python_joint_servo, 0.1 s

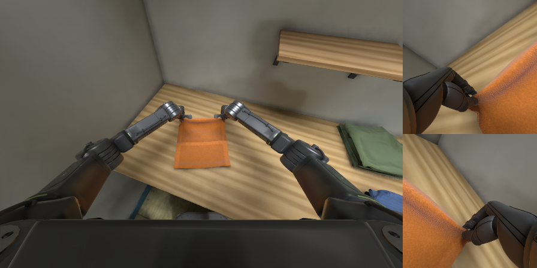R joints 48 24 -60 72 23 -54 48, 649 -123 56, 8 4 -100, 100 4 8, 0, tips 13 32 104, 18 43 106, 2 40 106, -11 38 102, -23 40 92. L joints 49 23 -63 73 23 -54 51, 646 109 56, 8 -4 -100, -100 4 -9, 0, tips 13 -31 105, 18 -43 106, 1 -42 105, -11 -38 102, -24 -40 92. Torso joints 783. Base. Head 0 55. Camera 127 0 642, 57 0 -82, 0 -100 0
right.servo_j([0.839, 0.416, -1.047, 1.260, 0.407, -0.941, 0.831])
right.gripper.move(0.000)
right.move_thumb(0.013, 0.032, 0.104)
right.move_index(0.018, 0.043, 0.106)
right.move_middle(0.002, 0.040, 0.106)
right.move_ring(-0.011, 0.038, 0.102)
right.move_little(-0.023, 0.040, 0.092)
left.servo_j([0.863, 0.408, -1.105, 1.272, 0.394, -0.948, 0.897])
left.gripper.move(0.000)
left.move_thumb(0.013, -0.031, 0.105)
left.move_index(0.018, -0.043, 0.106)
left.move_middle(0.001, -0.042, 0.105)
left.move_ring(-0.011, -0.038, 0.102)
left.move_little(-0.024, -0.040, 0.092)
torso.move(0.783)
base.move(0.000, 0.000, 0.000)
head.move(0.001, 0.962)

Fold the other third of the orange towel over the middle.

right.servo_j([0.794, 0.500, -1.030, 1.462, 0.340, -0.993, 0.903])
right.move_thumb(0.017, 0.061, 0.089)
right.move_index(0.015, 0.024, 0.097)
right.move_middle(0.005, 0.030, 0.101)
left.servo_j([0.824, 0.493, -1.090, 1.475, 0.329, -1.009, 0.967])
left.move_thumb(0.016, -0.061, 0.089)
left.move_index(0.015, -0.023, 0.096)
left.move_middle(0.004, -0.033, 0.100)
left.move_little(-0.023, -0.041, 0.092)
